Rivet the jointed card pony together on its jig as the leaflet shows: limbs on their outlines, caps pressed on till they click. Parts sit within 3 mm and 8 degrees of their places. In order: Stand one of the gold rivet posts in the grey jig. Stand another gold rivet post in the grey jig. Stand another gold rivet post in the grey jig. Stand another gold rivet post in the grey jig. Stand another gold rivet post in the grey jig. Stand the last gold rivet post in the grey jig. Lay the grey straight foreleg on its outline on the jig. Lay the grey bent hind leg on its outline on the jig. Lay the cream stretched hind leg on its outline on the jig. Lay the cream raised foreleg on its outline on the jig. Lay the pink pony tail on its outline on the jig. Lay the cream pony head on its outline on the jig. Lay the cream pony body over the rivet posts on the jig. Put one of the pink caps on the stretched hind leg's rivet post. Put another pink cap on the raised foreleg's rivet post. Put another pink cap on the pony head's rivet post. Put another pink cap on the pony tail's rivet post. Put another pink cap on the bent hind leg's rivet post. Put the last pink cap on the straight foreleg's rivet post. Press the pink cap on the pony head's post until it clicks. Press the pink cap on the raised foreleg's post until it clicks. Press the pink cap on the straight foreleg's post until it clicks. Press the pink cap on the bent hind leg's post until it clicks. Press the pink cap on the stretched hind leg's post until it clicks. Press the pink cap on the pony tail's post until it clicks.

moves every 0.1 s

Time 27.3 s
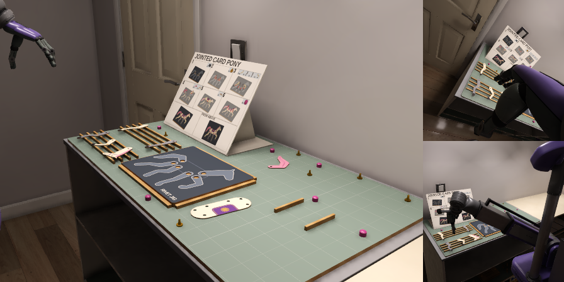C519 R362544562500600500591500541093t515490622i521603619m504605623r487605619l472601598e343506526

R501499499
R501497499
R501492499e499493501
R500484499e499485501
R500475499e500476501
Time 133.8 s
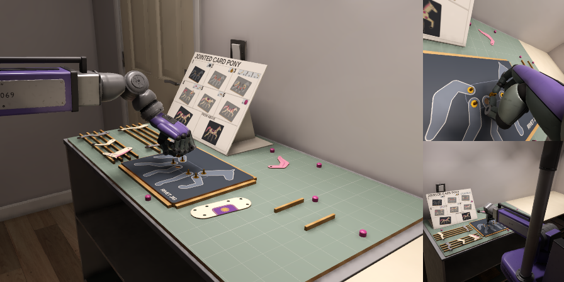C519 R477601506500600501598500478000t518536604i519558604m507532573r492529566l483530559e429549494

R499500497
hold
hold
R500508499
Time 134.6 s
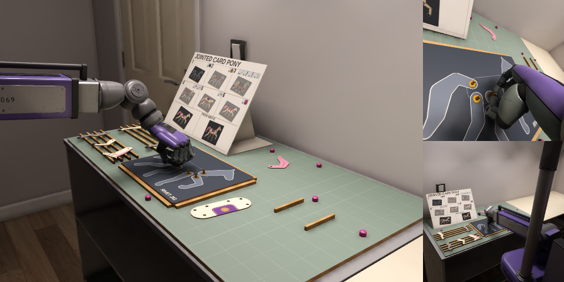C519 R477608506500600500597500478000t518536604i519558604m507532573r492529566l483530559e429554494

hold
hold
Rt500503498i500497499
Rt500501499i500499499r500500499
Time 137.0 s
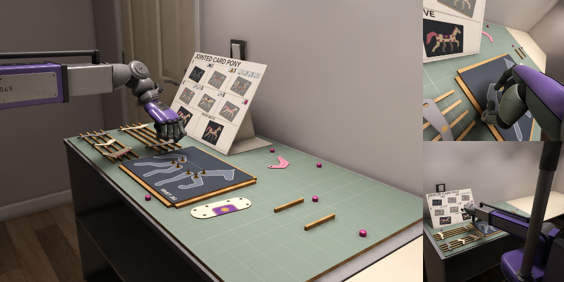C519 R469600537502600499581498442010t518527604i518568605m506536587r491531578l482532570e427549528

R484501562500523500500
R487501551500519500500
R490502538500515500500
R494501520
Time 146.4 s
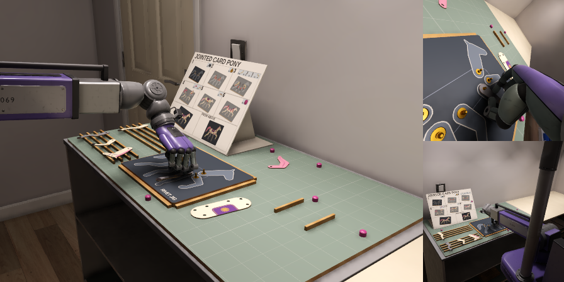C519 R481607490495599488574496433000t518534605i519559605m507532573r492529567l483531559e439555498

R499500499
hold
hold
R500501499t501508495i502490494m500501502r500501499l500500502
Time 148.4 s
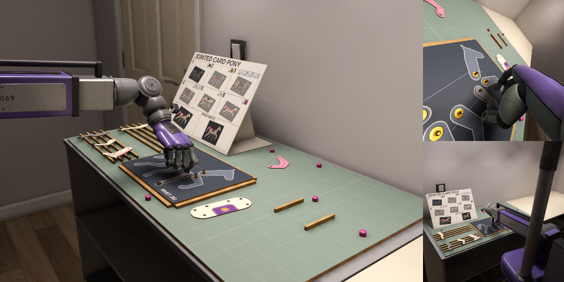C519 R480603491498600492574495433010t518527604i518568606m507536587r491531578l482532570e437552496

R481485522501499500500
R468490535501499499500
R460494545
R454497551501499500500
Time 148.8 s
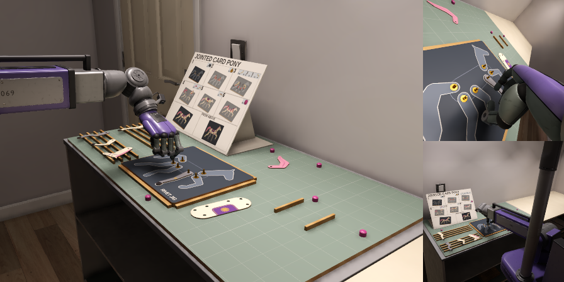C519 R468600504500600492575495434010t518527604i518568606m507536587r491531579l482532570e428549505

R454499553502499500500
R453500553
R453500553502499500500
R453500552
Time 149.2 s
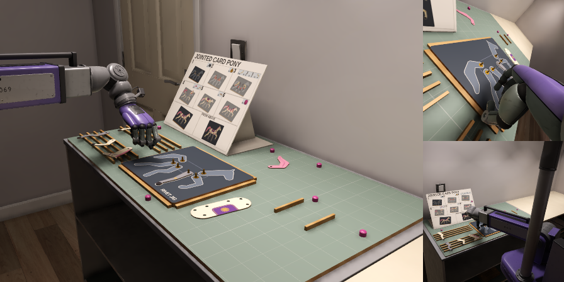C519 R451600524501600494576495435010t518527604i518568606m507536587r491531579l482532570e414549521

R454499552502499500500
R453499553
R453499553502499500500
R453500554
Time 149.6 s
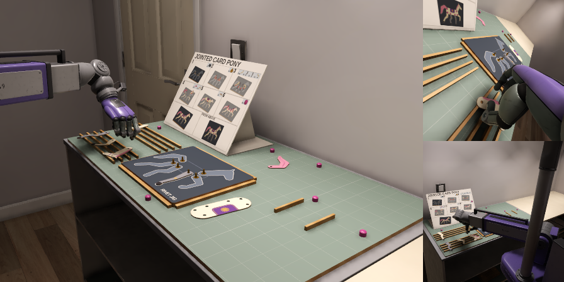C519 R433600544502600495576495436010t518527604i518568606m507536587r491531579l482532570e399549537

R453500554502499501500
R453500554502499501500
R453500553
R456500551502499500500
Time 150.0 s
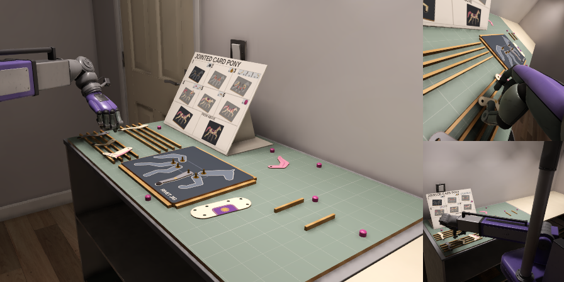C519 R416600564502600497577496436010t518527604i518568606m507536587r491531579l482532570e385549554

R459501547
R466501538
R474501528
R486501515
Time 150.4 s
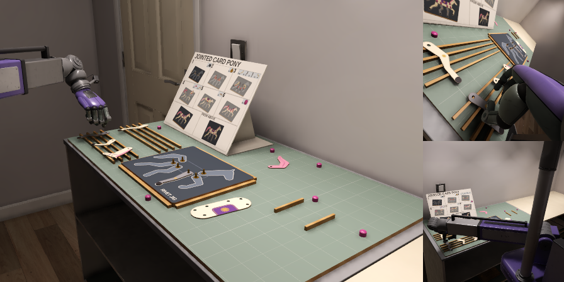C519 R404601578502600498577497437010t518527604i518568606m507536587r491531579l482532570e374549568

R495500506
hold
hold
hold
R500507500501499500500
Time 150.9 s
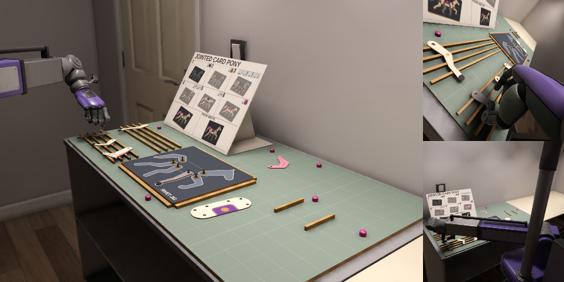C519 R403601579502600498577497437010t518527604i518568606m507536587r491531579l482532570e373549570

R501514500
R501518500
R501516499
R500512499
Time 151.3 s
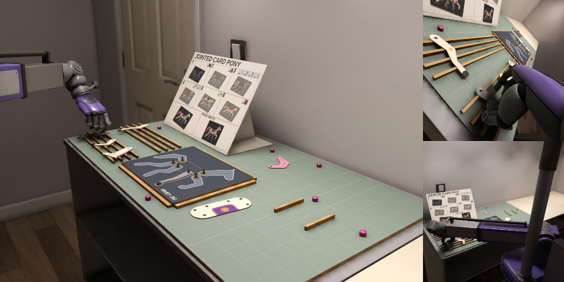C519 R403606579502600499578497437010t518527604i518568606m507536587r491531579l482532570e373554570

R500509499
R500505499
hold
hold
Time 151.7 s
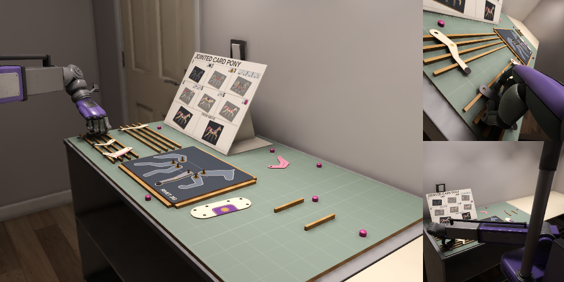C519 R403609579502600499578498437010t518527604i518568606m507536587r491531579l482532570e373557569

Rt499504500i500496499
Rt499505500i500495499
Rt500505500i501495499
Ri501495499
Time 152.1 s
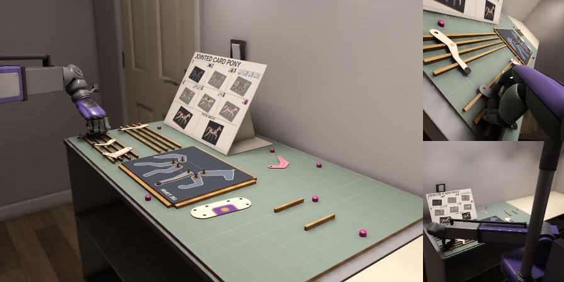C519 R403609579502600499578498437004t517531604i518563605m507536587r491531579l482532570e373557569

Ri501495499
Rt500502500i500495499
Rt500503500i500498500
Rt500501499i500499499r500500499
Rt501503498i501497498m500499497r500499496l501500498
R500500499m500498496l501499496
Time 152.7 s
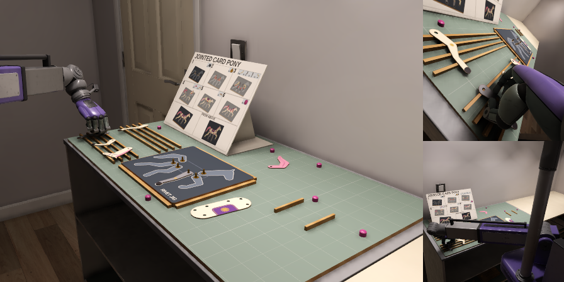C519 R403609579502600499578498437000t518532604i519560604m507536585r491531577l482532568e373557569

R500499499t500504498i501495498m500498496r500499496
R500498499m500498496r500499496l501499496
R501497499m500498496r500499496l501499496
Rm500499496r500499496l501500496
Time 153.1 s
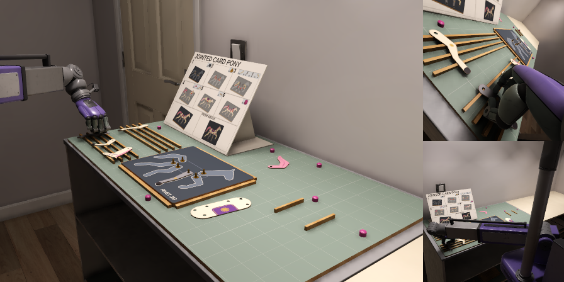C519 R403609579502600499578498437000t518533604i519560605m507533580r492530572l483531563e373556569

Rt500502498m500499496r500499496l501500497
Rm500499496r500499496l501500497
Rm500499496r500499496
R500498499
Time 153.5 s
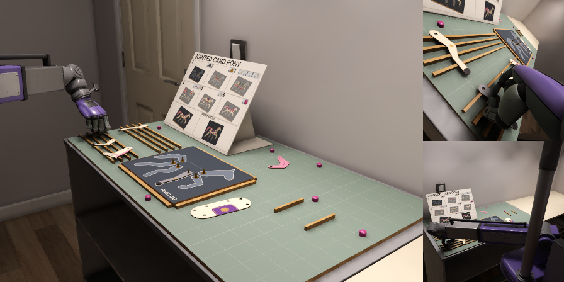C519 R403609579502600499578498437000t518533605i519560605m507532575r492528568l484531559e373556569

R500490499
R502481497t499502498m500501498r500500497
R511474487499500501500
R522474474498500501500
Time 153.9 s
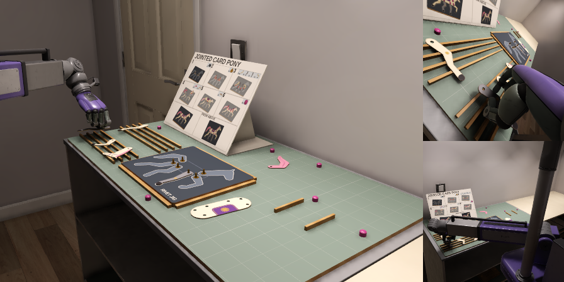C519 R405602577501600498578498437000t518533605i519560605m507533573r492528567l484531559e374551568

R535481461497500502500
R542491452497500502500
R547498448496500502500
R547500447496500502500
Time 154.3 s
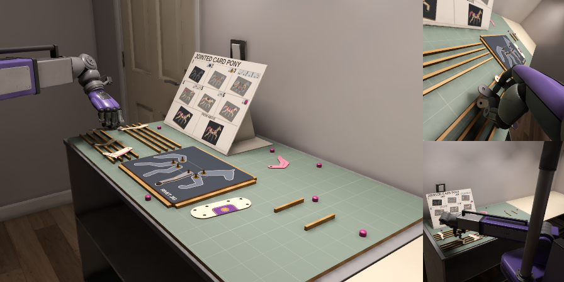C519 R421598559498600494578497438000t518533605i519560605m507533572r492528567l483531559e387547555

R547500447496500502500
R547500447496500502500
R547499447496500502500
R548499447496500502500
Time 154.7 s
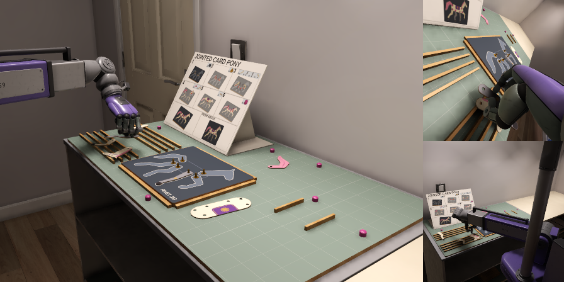C519 R439599540495599489578498438000t518533605i519560605m507533573r492528567l483531559e403548539

R547499447495500502500
R547500447495500502500
R547500447496500502500
R548500447496499502500
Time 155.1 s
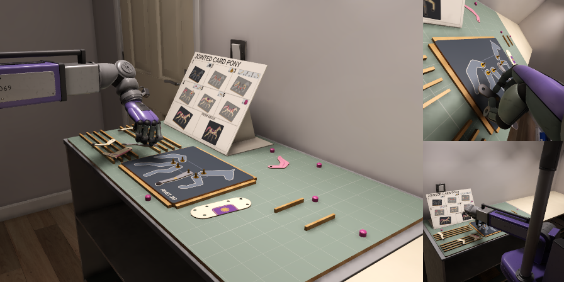C519 R456599520491598484578497438000t518533605i519560605m507533573r492528567l483531559e418548525

R546502449496499502500
R541504454496500502500
R533506462497500501500
R525506471
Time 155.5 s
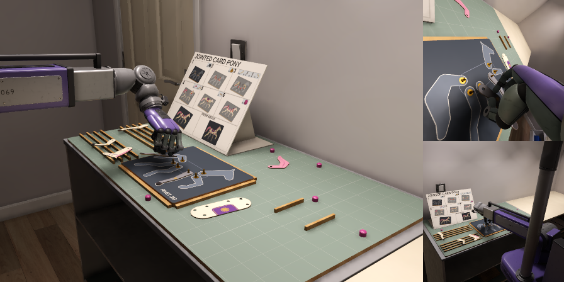C519 R471600504488597480579497438000t518533605i519560605m507533573r492528567l483531559e433549513

R514504483498500500500
R506501493
hold
R500499499500500499500
